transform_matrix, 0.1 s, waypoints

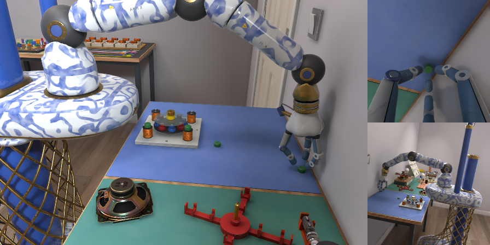R 709 -43 38, 13 1 -99, 99 0 13, 30, tips 0 -23 146, 20 12 146, -20 11 147. Base. Camera 457 -748 471, -10 90 -44, 99 11 1
matrix: -0.001 0.991 0.134 0.709 1.000 0.000 0.006 -0.043 0.006 0.134 -0.991 0.038; gripper: 0.030; thumb: 0.000 -0.023 0.146; index: 0.020 0.012 0.146; middle: -0.020 0.011 0.147
base: 0.000 0.000 0.000

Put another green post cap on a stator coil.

matrix: -0.005 0.990 0.141 0.712 1.000 0.004 0.007 -0.044 0.006 0.141 -0.990 0.035; thumb: 0.000 -0.023 0.147; index: 0.020 0.011 0.147; middle: -0.020 0.012 0.147
